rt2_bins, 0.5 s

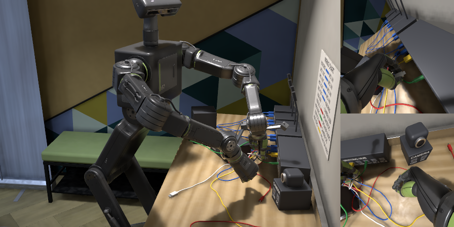R 481 -93 65, -30 63 -71, 91 -2 -40, 0, tips 9 47 123, 21 46 122, 7 44 69, -10 41 61, -22 40 55. L 495 103 54, 9 6 -99, 27 -96 -3, 10, tips 16 -32 124, 23 -57 125, 6 -56 125, -11 -43 56, -22 -42 51. Base. Camera 846 -1393 794, -44 83 -35, 89 46 0

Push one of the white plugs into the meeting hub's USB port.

0 128 128 128 128 128 128 255 128 128 128 128 128 128 128 128 128 128 128 128 128 128 128 129 128 125 128 129 129 254 128 126 127 127 130 129 128 130 128 128 128 128 128 128 128 128 128 128
